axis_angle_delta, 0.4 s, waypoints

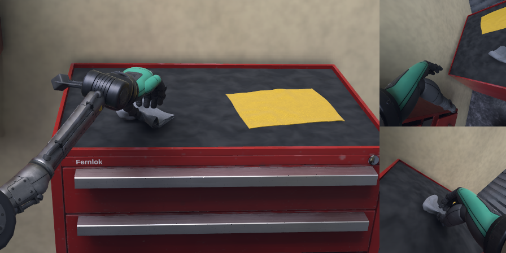R 610 -209 1004, 46 19 -86, 79 34 50, 13, tips 15 33 124, 21 62 125, 4 61 125, -12 60 122, -28 61 109. L 560 87 1224, 0 0 -100, -100 0 0, 96, tips 15 12 123, 21 -106 124, 4 -106 125, -13 -107 122, -28 -104 102. Camera -220 -1036 1541, 69 57 -44, 65 -76 3

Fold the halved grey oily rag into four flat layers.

right position: 0.5 -3.1 3.5; rotation: -0.24 0.97 0.04 15.6; gripper: 5.4; thumb: 0.0 -2.1 0.0; index: 0.0 2.0 0.0; middle: 0.0 2.0 0.0; ring: 0.0 2.2 0.0; little: 0.1 2.3 0.0
left position: 0.0 0.0 0.0
